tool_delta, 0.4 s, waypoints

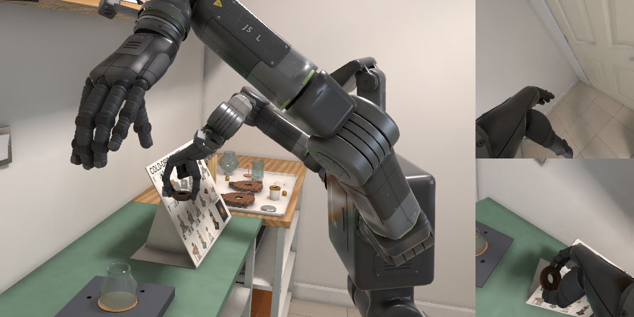R -120 378 1184, 0 100 2, -93 -1 37, 44, tips 16 13 124, 24 73 126, 6 72 125, -10 42 56, -22 41 51. L -138 131 579, 0 100 0, 44 0 90, 96, tips 15 12 123, 21 -106 124, 4 -106 125, -13 -107 122, -28 -104 102. Base. Camera 597, 1 23 97, 100 -6 0

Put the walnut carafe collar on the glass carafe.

R653517525498501471485t501516498i499493499m500492498r500500500l501500500 L500500500 B500500500
